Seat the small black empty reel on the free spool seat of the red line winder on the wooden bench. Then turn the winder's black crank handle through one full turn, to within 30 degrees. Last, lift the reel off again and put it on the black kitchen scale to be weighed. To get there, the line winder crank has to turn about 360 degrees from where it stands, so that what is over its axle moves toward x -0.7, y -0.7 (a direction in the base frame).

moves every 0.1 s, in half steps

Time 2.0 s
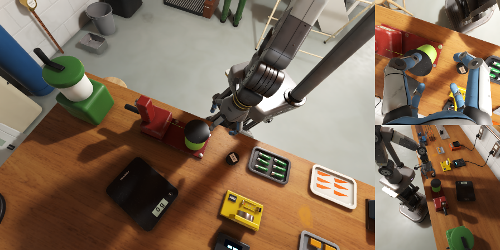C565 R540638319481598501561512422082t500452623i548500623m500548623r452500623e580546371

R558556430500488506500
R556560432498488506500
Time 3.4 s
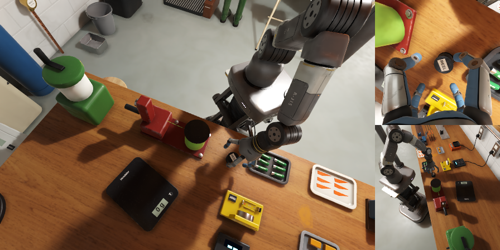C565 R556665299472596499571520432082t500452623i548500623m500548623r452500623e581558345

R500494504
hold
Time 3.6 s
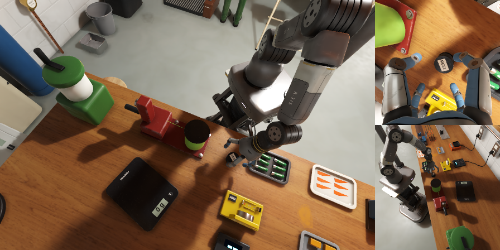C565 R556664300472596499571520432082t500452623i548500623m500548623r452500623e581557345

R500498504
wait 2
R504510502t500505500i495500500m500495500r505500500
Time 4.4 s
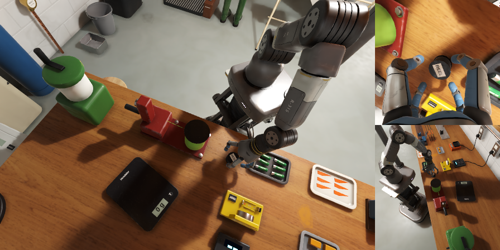C565 R557672300472596499571520432070t500458623i542500623m500542623r458500623e581561341

R502524504t500505500i495500500m500495500r505500500
R500514502t500505500i495500500m500495500r505500500
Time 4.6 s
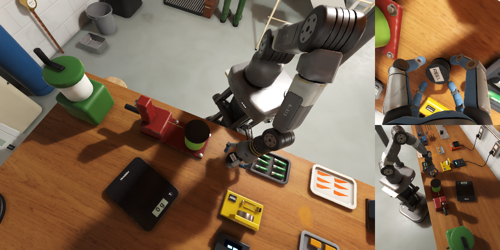C565 R558674300472596499571520432064t500462623i539500623m500539623r461500623e580563339

R500506502t500505500i495500500m500495500r505500500
Rt500506500i495500500m500495500r505500500
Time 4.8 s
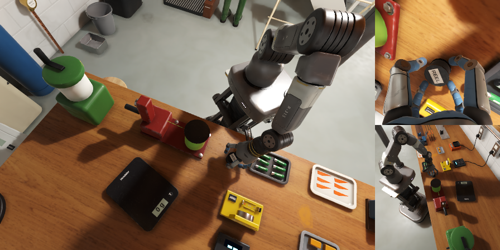C565 R557675300472596499571520432058t500465623i537500623m500537623r463500623e580563338

Rt500506500i495500500m500495500r505500500
R500498502t500506500i495500500m500495500r505500500
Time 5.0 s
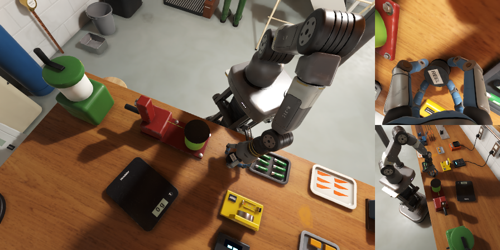C565 R558676300472596499571520432052t500469623i534500623m500534623r466500623e580563338

Rt500506500i495500500m500495500r505500500
Rt500506500i495500500m500495500r505500500
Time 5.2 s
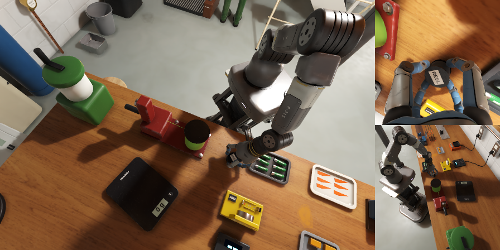C565 R558676300472596499571520432046t500472624i531500623m500531623r469500623e580563338

Rt500501500i495500500m500501500r505500500
Rt500502499i499500500m500499500r501500500
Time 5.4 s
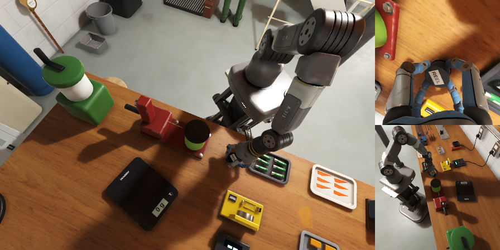C565 R558676300472596499571520432046t500472624i530500624m500532623r471500623e580563338

Rt500507498i493500498m500492498r506500498
R500496502t500511496i487500495m500485495r513500495
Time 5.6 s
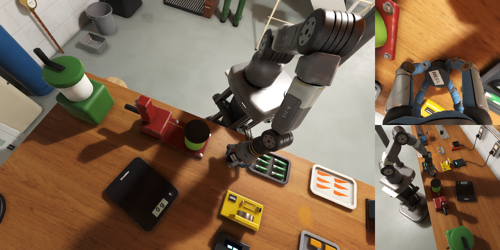C565 R558676300472596499571520432044t500474624i529500623m500531623r471500623e580563338

R500480502t500514494i482500493m500481493r517500493
R500462504t500513495i483500494r516500494
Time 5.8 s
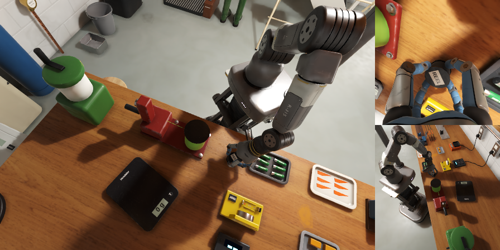C565 R557673300472596499571520432042t500474623i528500623m500530623r472500622e580563339

R496440508
R489422511
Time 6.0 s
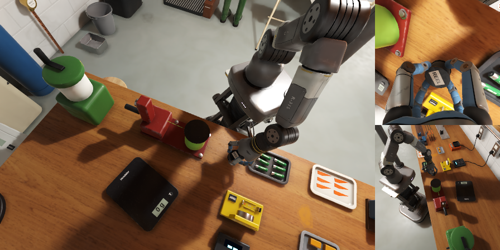C565 R557666300472596499571520432042t500474623i528500623m500530623r472500622e581559343

R475410520500498500500
R462406530
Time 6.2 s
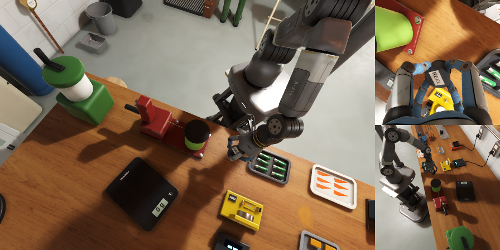C565 R554657303472596499572520433042t500474623i528500623m500530623r472500622e581555350

R448412539500498500500
R439424544500498502500
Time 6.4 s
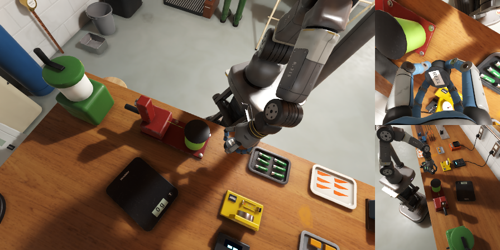C565 R548648307473596498572519434042t500474623i528500623m500530623r472500622e580550357

R429436550500498502500
R421446555
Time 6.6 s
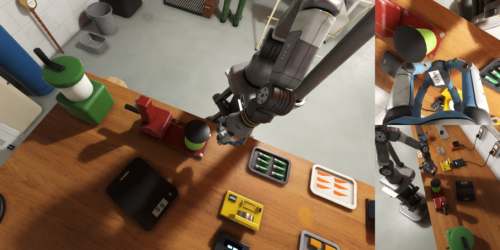C565 R540641312472596497573519434042t500474623i528500623m500530623r472500622e580548364

R415460557502498500500
R413470557
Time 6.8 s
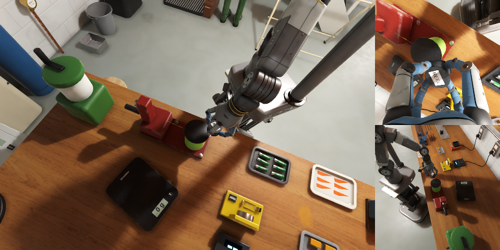C565 R530638318473596498573519435042t500474623i528500623m500530623r472500622e578547368

R411482556500498502500
R409492556500498502500
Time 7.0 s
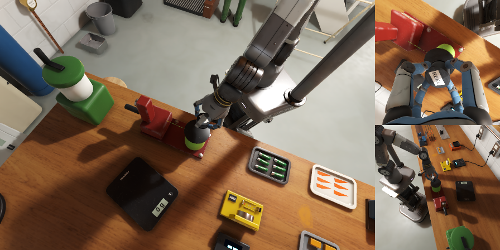C565 R521636324472596497573519435042t500474623i528500623m500530623r472500622e576547370

R409502556500498500500
R407512554500498500500
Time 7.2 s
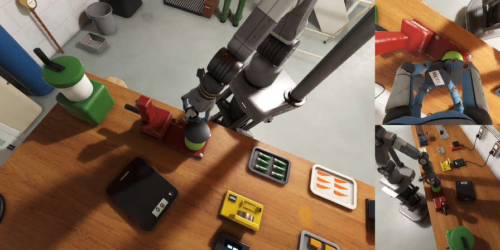C565 R511637329473596497574519436042t500474623i528500623m500530623r472500622e573547371

R409524550
R413536545502496500500
